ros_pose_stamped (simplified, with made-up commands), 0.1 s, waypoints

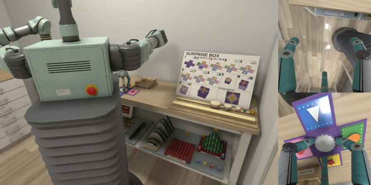R 463 -164 844, 1 0 -100, 99 15 1, 63, tips 0 -40 146, 34 20 146, -35 20 147. L 439 267 1056, 0 0 -100, 0 -100 0, 142, tips 0 82 147, 71 -41 147, -71 -41 147. Base. Camera -653 -199 1342, 89 -6 -44, -9 -99 -4
right_pose: {position: {x: 0.4633, y: -0.1645, z: 0.8444}, orientation: {x: 0.650, y: 0.760, z: 0.003, w: 0.004}}
right_gripper: {position: 0.0634}
right_thumb: {thumb_x: 0.0000, thumb_y: -0.0396, thumb_z: 0.1462}
right_index: {index_x: 0.0342, index_y: 0.0201, index_z: 0.1464}
right_middle: {middle_x: -0.0345, middle_y: 0.0198, middle_z: 0.1466}
left_pose: {position: {x: 0.4388, y: 0.2665, z: 1.0558}, orientation: {x: 1.000, y: 0.000, z: -0.001, w: 0.001}}
left_gripper: {position: 0.1421}
left_thumb: {thumb_x: 0.0000, thumb_y: 0.0820, thumb_z: 0.1466}
left_index: {index_x: 0.0711, index_y: -0.0410, index_z: 0.1465}
left_middle: {middle_x: -0.0711, middle_y: -0.0410, middle_z: 0.1465}
base: {forward: 0.0000, left: 0.0000, turn_left: 0.000}

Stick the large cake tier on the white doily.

right_pose: {position: {x: 0.4315, y: -0.2136, z: 0.8678}, orientation: {x: 0.647, y: 0.762, z: 0.004, w: 0.004}}
right_gripper: {position: 0.0635}
right_thumb: {thumb_x: 0.0000, thumb_y: -0.0399, thumb_z: 0.1463}
right_index: {index_x: 0.0345, index_y: 0.0202, index_z: 0.1462}
right_middle: {middle_x: -0.0351, middle_y: 0.0195, middle_z: 0.1462}
left_pose: {position: {x: 0.4389, y: 0.2665, z: 1.0558}, orientation: {x: 1.000, y: 0.000, z: 0.000, w: 0.000}}
base: {forward: 0.0004, left: 0.0009, turn_left: 0.001}
